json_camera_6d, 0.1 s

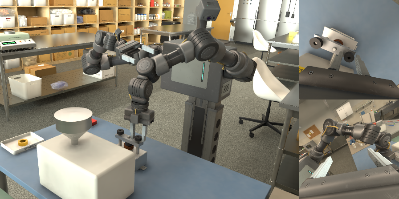R -29 -193 1247, 73 40 -56, -68 44 -58, 110. L -46 152 1143, -5 94 34, 91 19 -36, 38. Base. Camera 1516, 5 -94 -34
{"right": {"position": [-0.029, -0.193, 1.247], "rotation": [-0.018, -0.803, -0.595, -0.683, 0.445, -0.579], "gripper": 0.110}, "left": {"position": [-0.046, 0.152, 1.143], "rotation": [0.405, -0.293, 0.866, 0.913, 0.185, -0.364], "gripper": 0.038}, "base": [0.000, 0.000, 0.000]}

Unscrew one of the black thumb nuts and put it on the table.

{"right": {"position": [-0.029, -0.193, 1.247], "rotation": [-0.018, -0.804, -0.595, -0.683, 0.444, -0.580], "gripper": 0.110}, "left": {"position": [-0.046, 0.152, 1.143], "rotation": [0.401, -0.294, 0.867, 0.914, 0.183, -0.361], "gripper": 0.019}, "base": [0.000, 0.000, 0.000]}
